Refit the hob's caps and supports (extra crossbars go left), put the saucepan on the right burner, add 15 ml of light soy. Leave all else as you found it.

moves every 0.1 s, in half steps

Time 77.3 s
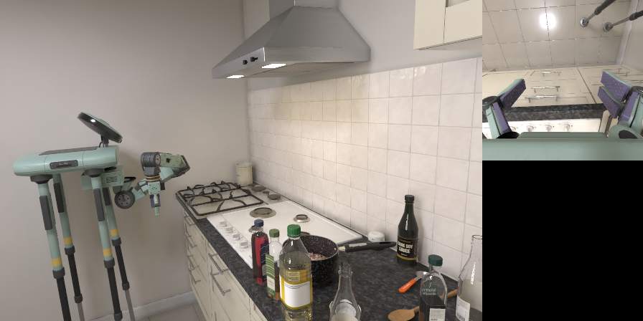C511 R394620588500600500467500594120e407584673

hold
B503498500
B511494500
B522489499
B533484499
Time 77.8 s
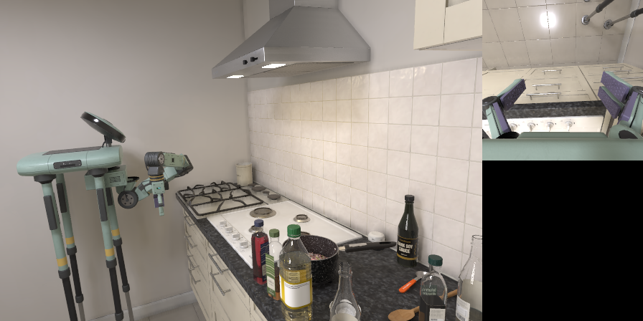C511 R401619586500600500467500594120e412584673

B542479499
B549475499
B553473498
B556472498
B555472498
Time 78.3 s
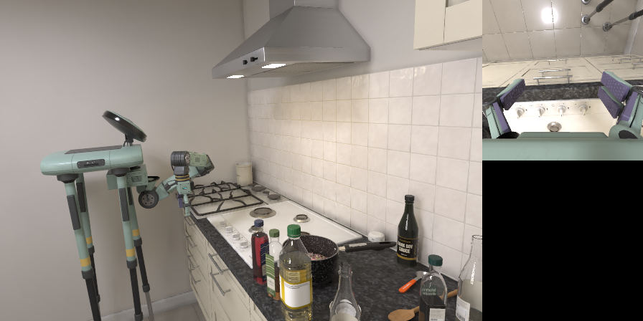C511 R432620582500600500468500595120e442584668

B555472498
B551474498
B544478499
B536482499
B526486499
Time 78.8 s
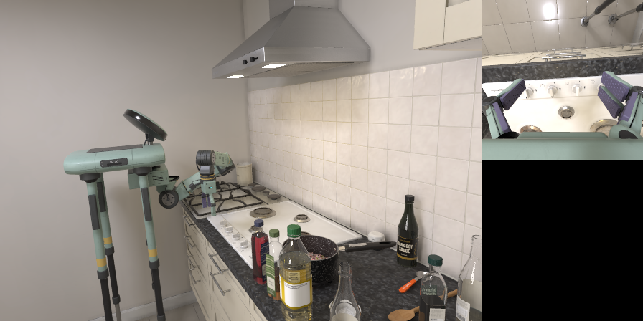C511 R459620577500600500468500595120e471584663

B515492500
hold
hold
hold
hold
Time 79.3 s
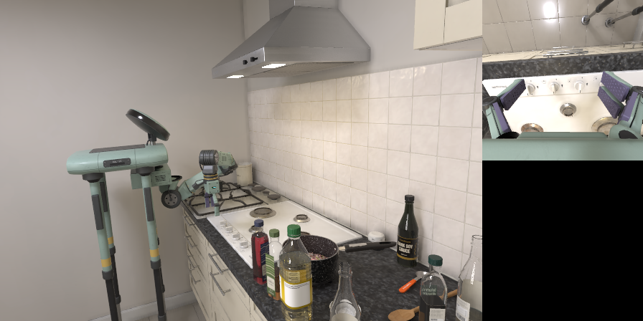C511 R461620577500600500468500595120e475584662

hold
hold
R512502522501514498482
R526504547503530499500
R535506566504540500500
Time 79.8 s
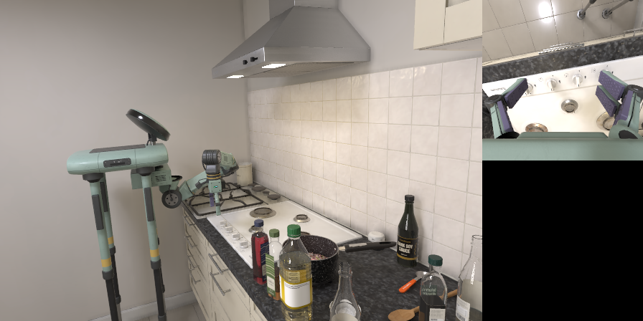C511 R465620583501600501483499599111e476586667

R542508576505548498500
R550510590505558498500e496520583
R555510598505562498500e477496599
R559510604508564497500e472500599
R558510606508568497500e466504598
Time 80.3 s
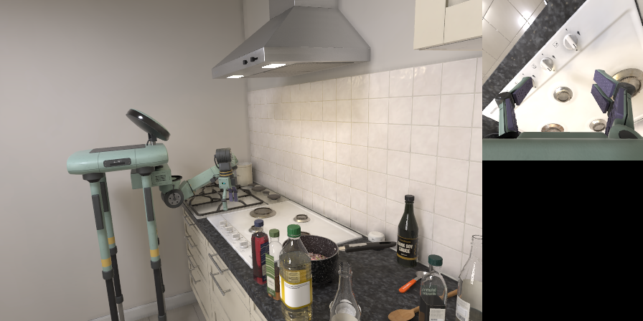C511 R479623610505600504539494592102e474591690

R557510603508568497500e455494594
R555508603508566497500e454500585
R557508603510566498500e452502580
R558510606509566499500e445496577
R556510605509566499500e450508570
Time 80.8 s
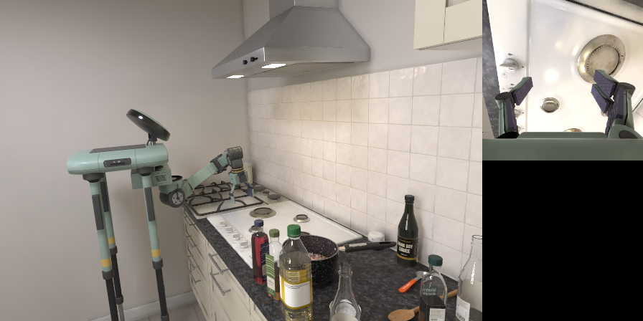C511 R495626639510599506586488550102e460591714

R555510607512568498500e448508563
R554510605512568498500e447502554
R553508602512566498500e448500548
R555510607513566499500e456514544
R555510607513568499500e459512537
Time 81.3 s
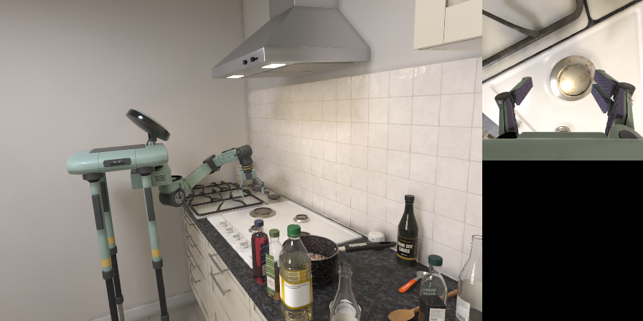C511 R509628668515599509598486488102e447594729

R553512606515568500500e458506533
R553510606515566500500e467514528
R552508604515566500500e477526525
R552510604516566498500e480526522
R549510596514560497500
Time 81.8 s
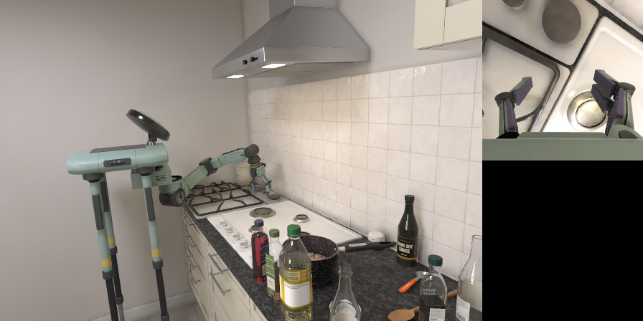C511 R523631697520597510572492431102e439599736

R542508587513554499500
R537508574511548500500
R533506561509540499500
R525504545507530499500
R518502531507522499500e495500502
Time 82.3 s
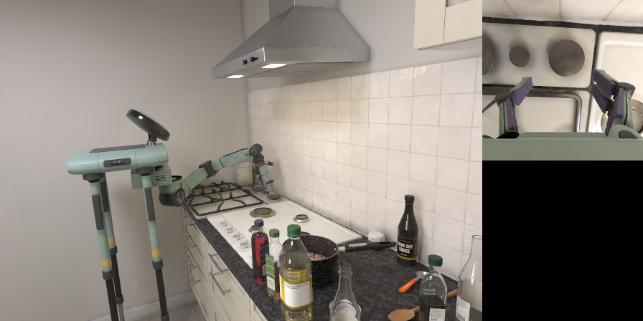C511 R532633715524597510541499409102e437605738

R508502516
hold
R501498498501500498500
R501498498
hold
hold
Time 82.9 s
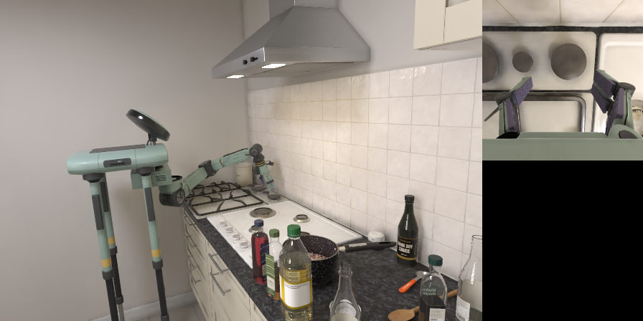C511 R532633716525596510538500408102e437604738

R519520497500502500500
R535538493
R535544493
R523536497
R515530500
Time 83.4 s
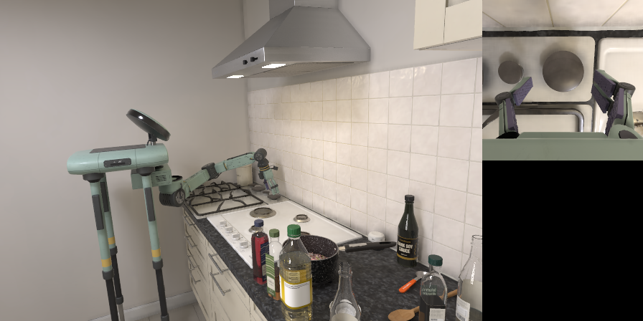C511 R539641715525596510538500407102e442608737

R513532501500502500500e504512500
R512532503e502512501
R510528502e502512501
R504518502
hold
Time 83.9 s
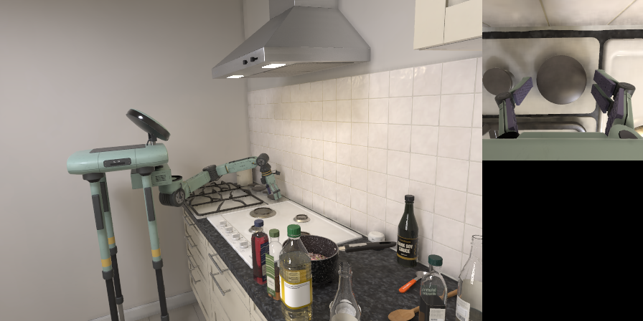C511 R542649715524596510537500407102e443611736

hold
R500498500500500500477
hold
hold
hold
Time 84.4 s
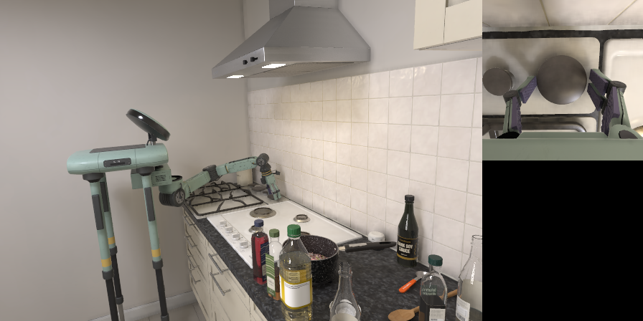C511 R542648716524596510537500407086e443611736

hold
hold
hold
R500500500500500500493
R500500500500500500504
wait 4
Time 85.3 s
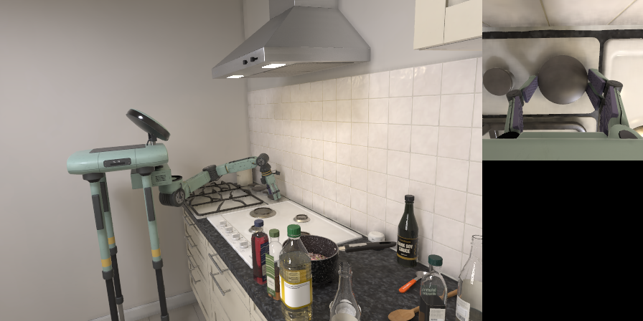C511 R542648715524596510537500407084e443611736

R500462496
R501426487
R500418459500504500500
R499440428500506500500e519462475
R499468407500508500500e524472473
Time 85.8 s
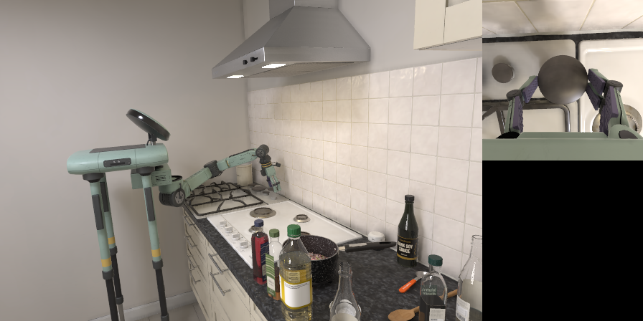C511 R542633704525596509534500406084e447604732

R499488398500510500500e529488473
R501498392500510500500e534492469
R501498392500510500500e535494467
R500498390500510500500e537494463
R499498392498510499500e538496460
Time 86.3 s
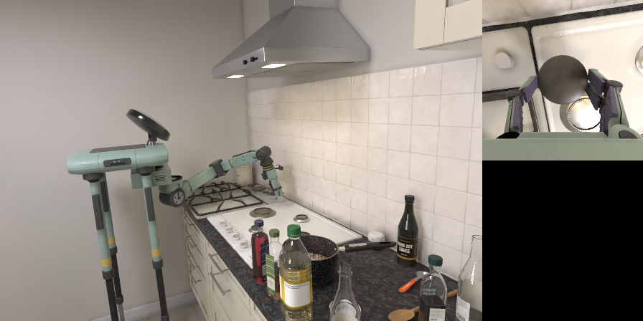C511 R542632674526596507525500403084e456601723

R499498392498510499500e538494455
R499500393500510500500e538492451
R499500392500510500500e540492445
R499498393500510500500e539494442
R499498392498510499500e536492439
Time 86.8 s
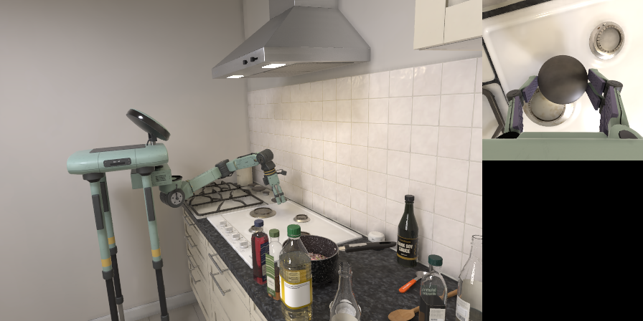C511 R542632645526596505516501401084e467599709

R500498394498510499500e536494435
R499498392500510500500e533496429
R499500392500510500500e531496424
R500498394499510497500e527496425
R499496393498512499500e524496421
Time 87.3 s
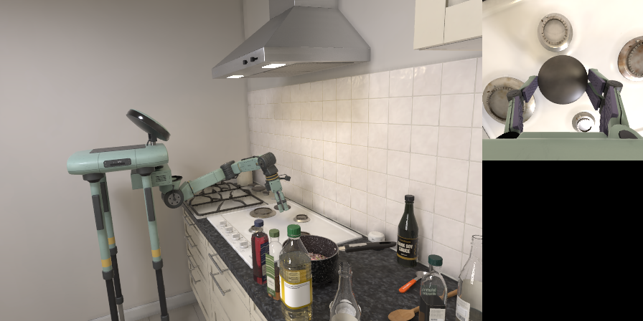C511 R542632615526596502506500400084e477597688

R499498393500510500500e518496419
R499500393501510498500e516498414
R499498392499510497500e511498409
R500498394498510499500e506500407
R500498396498510499500e502502406
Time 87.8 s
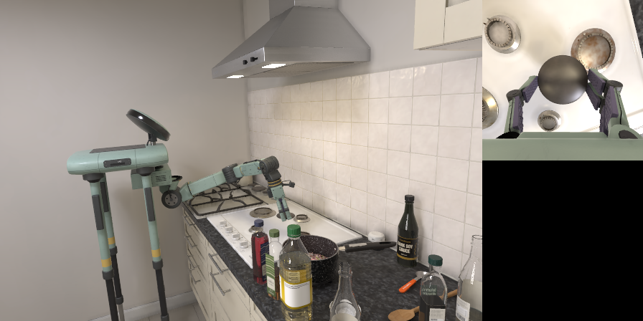C511 R542632585526597499497500400084e481597663

R499498402499510497500e497502408
R500498422501508498500e491502423
R499498444501506498500e491502442
R501498472e494498474
Re500502496
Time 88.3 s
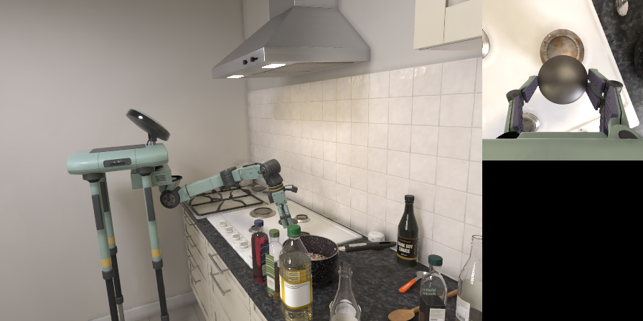C511 R542632569527596498491501400084e479597644

R500498500
hold
R504502500
R530518500
R557534498
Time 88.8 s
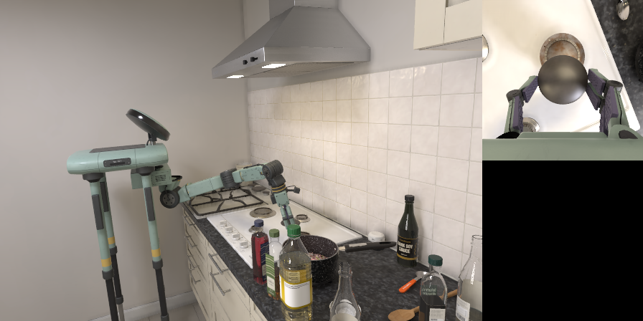C511 R547635569526596498491500400084e479599642

R564544496
R551540497
R530540500499500497500
R513540499
R504530500
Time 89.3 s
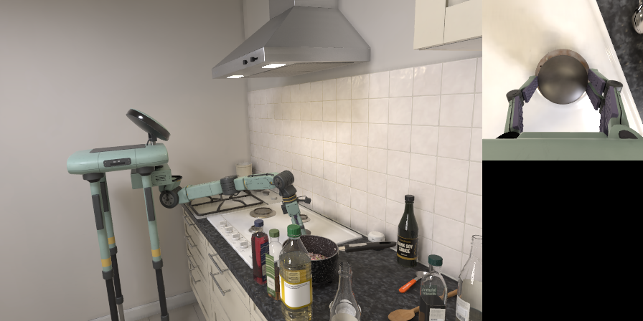C511 R556646568527596498491500400084e479606634

R502518501
R500508500
hold
hold
R500502500500500500513
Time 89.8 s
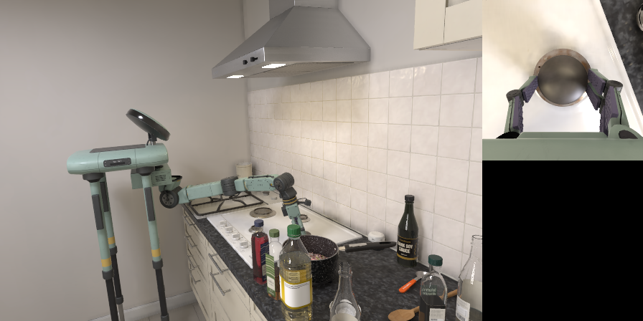C511 R556648568527596498491500400084e479607634

hold
hold
hold
hold
hold
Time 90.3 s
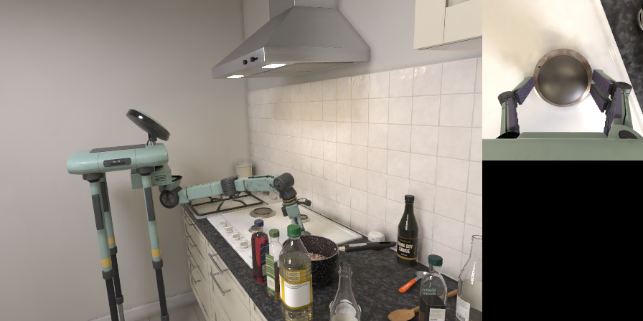C511 R556648568527596498491500400098e479607635

R499480502
R500444506e487466488
R493426527500496500480
R486432559500490500500
R484460586499488502500
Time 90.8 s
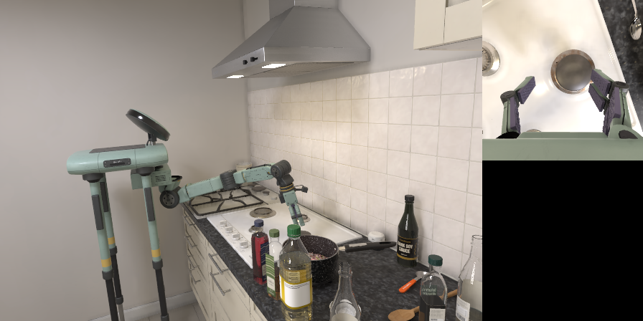C511 R554634577527596499496500400091e479600640

R481484598499486502500e515484616
R478496606499484502500e509490620
R475498607498486504500e500492617
R478498606498486504500
R479498604501484503500
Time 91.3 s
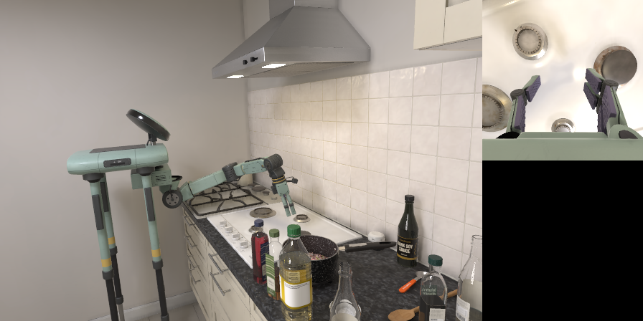C511 R548632606526596501510499400078e480597672

R478500606501484503500
R477500603498486504500e478500590
R477500607498484504500e469494591
R476498605501484503500
R479498604501486503500
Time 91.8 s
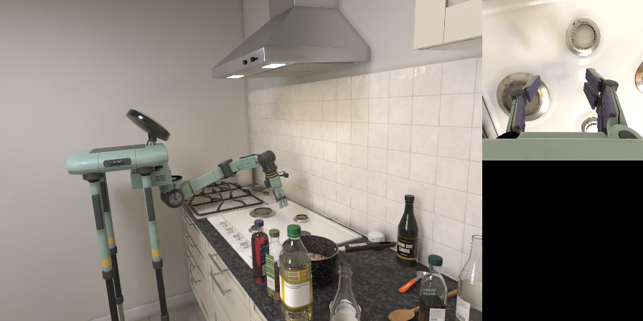C511 R542632634525597505523499403078e473597697

R479500604499486502500
R477500607499484502500e456502575
R477498607501484503500e452498569
R477498603501484503500e453500563
R478500601499486502500e452504558
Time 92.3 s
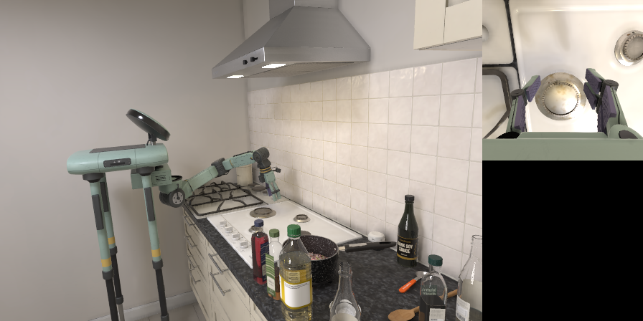C511 R535632663523597508537499407078e461598717

R478498606499486502500e448506559
R479498604501486503500e452506549
R479498604501484503500e451504545
R477498603499484502500e449508544
R477498603499484502500e449504540
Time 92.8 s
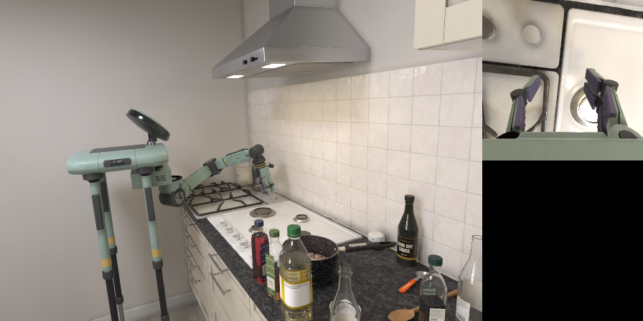C511 R529631692521597510550498413078e446600731

R478500606501484503500e449504535
R479500604502486501500e452508532
R477498603500486500500e451504530
R477498603499486502500
R477498603501484503500
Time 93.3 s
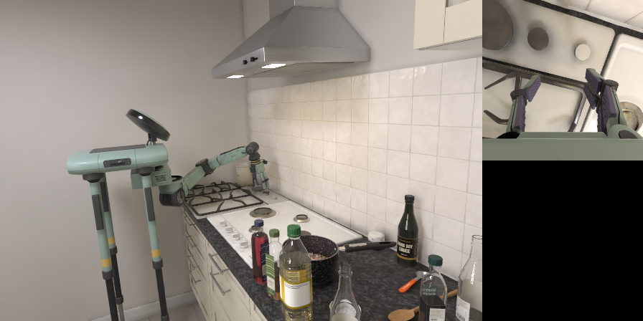C511 R522631720518598512562499421078e432602740

R480498602502484501500e463502517
R479498604500486500500e463500515
R477498603500486500500e469500513
R478500601502484501500e474500511
R478500601502484501500e482498508
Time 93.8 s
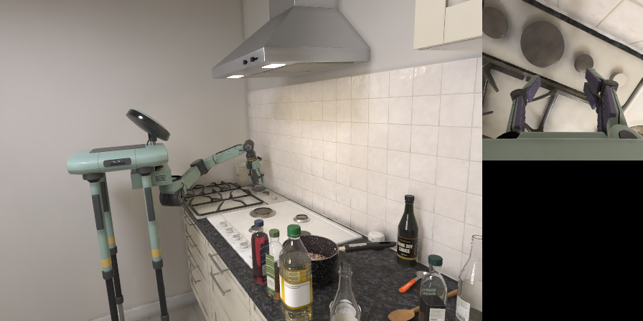C511 R516630749515598515572499431078e423603744

R477498603499486502500e485500505
R478498606500486500500e492496503
R480498602502484501500
R477498603502484501500
R479498597502486501500
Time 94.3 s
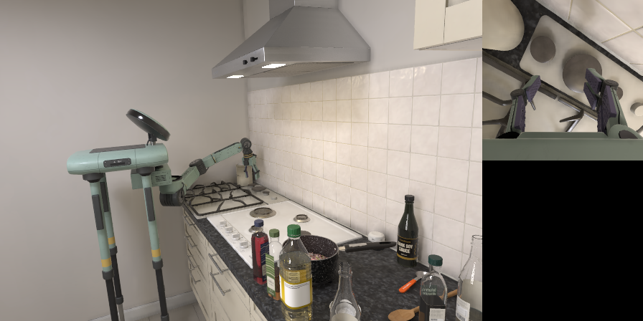C511 R510630777512598515581499442078e421602745

R482498586502488501500
R487498564502492501500e509492493
R491498542502494501500e505492493
R498498516
hold
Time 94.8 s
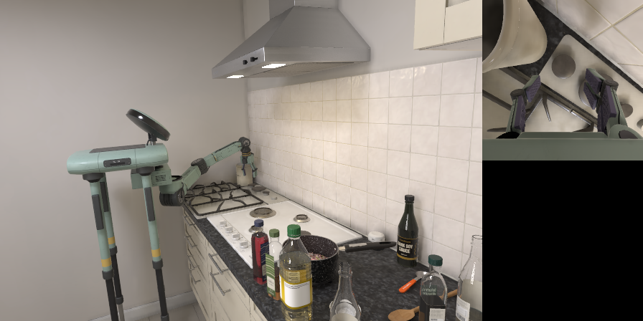C511 R507629790510598516585500447078e424601743

hold
hold
R506526502
R510550506
R510552506
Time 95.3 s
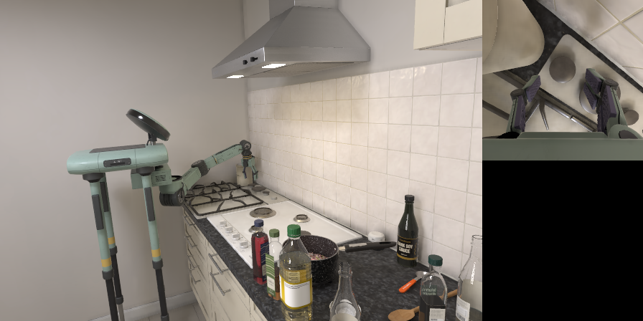C511 R508636791510598517585500447078e424604744

R507542505
R505536504
R504536506
R504534506
R502530505e497510503
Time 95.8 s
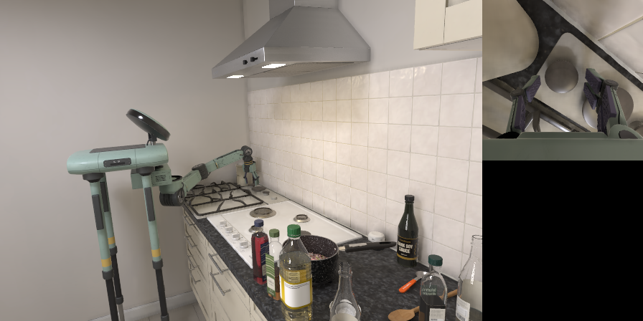C511 R510646792510598517585500447078e424610745

R501516503
hold
hold
R500500500501500498477
hold
R500500500500500500500
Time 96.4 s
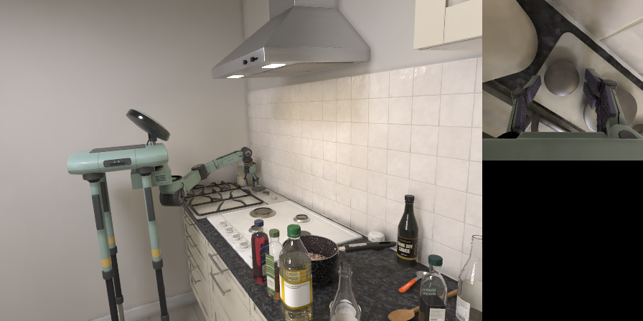C511 R509648792511598517585500447073e423611746

hold
hold
hold
hold
R500500500500500500493
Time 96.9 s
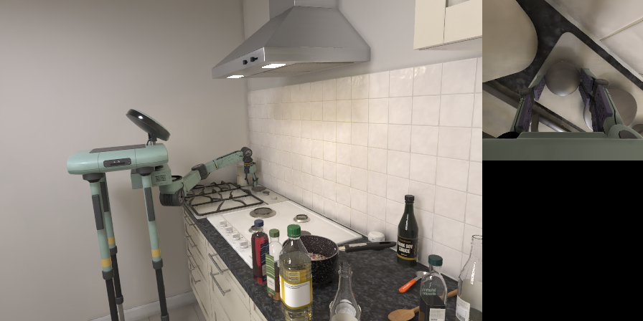C511 R510648792511598517585500447060e423611746

R500500500500500500504
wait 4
R502460496
R505424489
R510418459500502500500
R518440430500504500500e504466491
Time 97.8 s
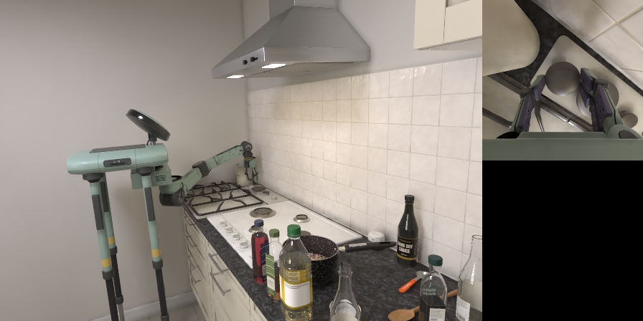C511 R511635788511598517584500446060e426605744

R526470411500504500500e500480496
R527490399499504502500e499496497
R528500395499506502500e503502497
R528502395497506501500e513500495
R527502397497504501500e516498492
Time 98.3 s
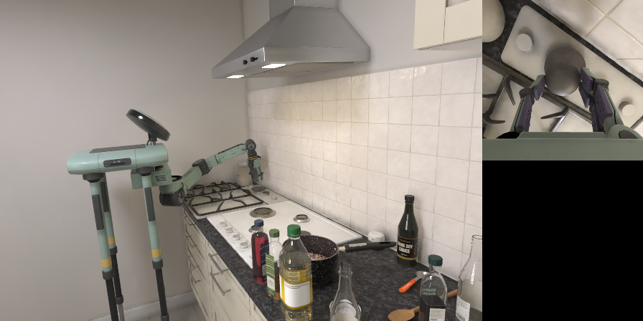C511 R518631762511598517582500443060e427602743

R529500393498506499500
R528500395
R527500397498504499500
R528500395499506502500e537494478
R528502395499506502500e540490476
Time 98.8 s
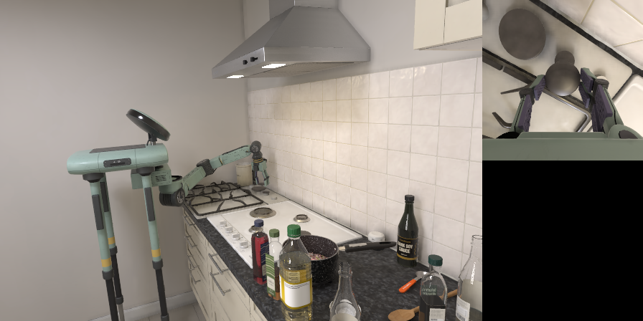C511 R526632732512598516579500439060e435602739

R527500397500506500500e541492474
R528500395498506499500e545494471
R527500397498504499500e549494466
R528500395500504500500e551494460
R529500397500506500500e550496458
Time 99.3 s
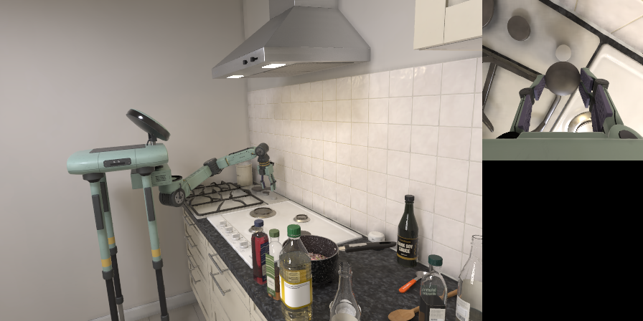C511 R534632703513598516576500435060e448600730

R529500399498506499500e549494455
R527498397498506499500e551494450
R529498393500506500500e552494441
R528500395501506498500e551494439
R528500395e548496436
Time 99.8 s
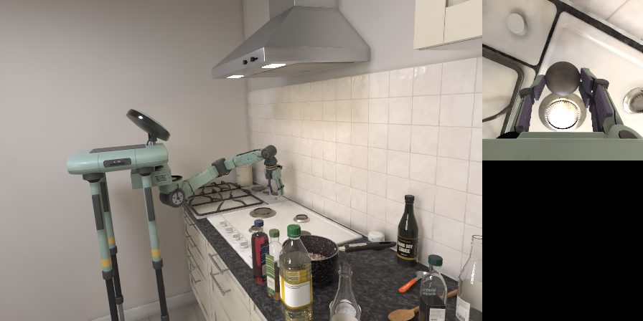C511 R542632675513598515572500431060e463598715

R527500399500504500500e543494431
R527500397500506500500e541496426
R528500395499506497500e541498422
R527500397499506497500e535498421
R527498397
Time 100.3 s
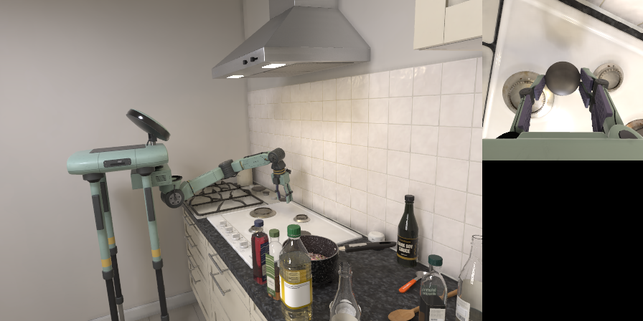C511 R550632646514598514569500428060e475597693

R527500397500506500500
R527502399
R526500405501506498500
R521500422e506496416
R514500445499502497500
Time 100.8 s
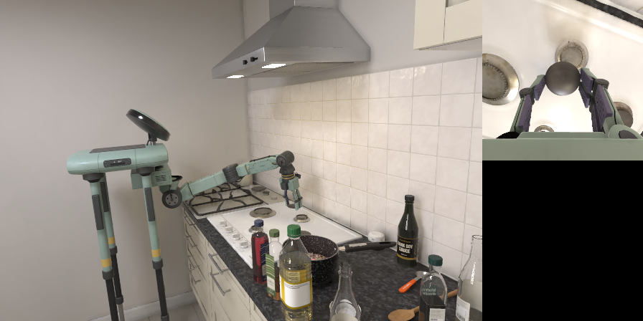C511 R557632620514598514566501425060e481598666

R508498471
R503498493
hold
hold
R521516517
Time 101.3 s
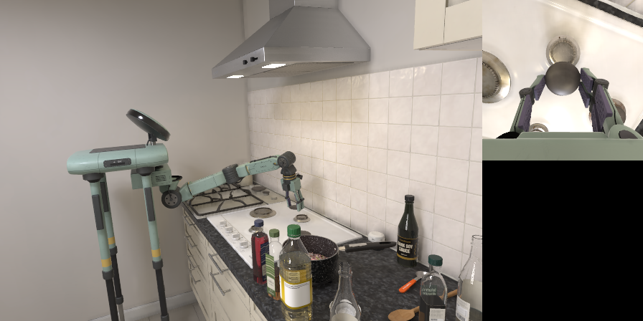C511 R558632616515598513566500425060e481598662

R542534535
R543542537
R533540529
R517538516
R507536505
